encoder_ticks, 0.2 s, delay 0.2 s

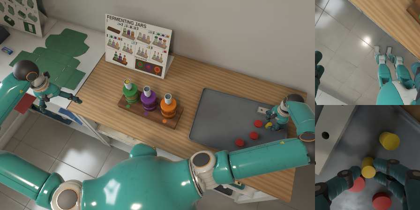R joints 65 119 -98 88 -60 56 -34, 221 -682 46, 0 1 -100, -99 -10 0, 18, tips 0 -18 145, 12 17 147, -12 17 147. L joints 112 80 -69 102 -63 108 -38, 397 272 341, 0 0 -100, 0 -100 0, 126, tips 0 75 145, 12 -74 147, -12 -74 147. Torso joints 482. Base. Camera -80 -97 1088, 46 -3 -89, -19 -98 -7
2783,3397,929,3048,1369,2687,1667,18,0,-18,145,12,17,147,-12,17,147,3324,2959,1262,3205,1333,3279,1615,126,0,75,145,12,-74,147,-12,-74,147,482,0,0,2048

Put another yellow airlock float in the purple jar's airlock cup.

2783,3398,929,3047,1370,2688,1666,0,0,-1,138,12,3,141,-12,3,142,3324,2959,1261,3205,1333,3279,1615,126,0,75,145,12,-74,147,-12,-74,147,482,0,0,2048
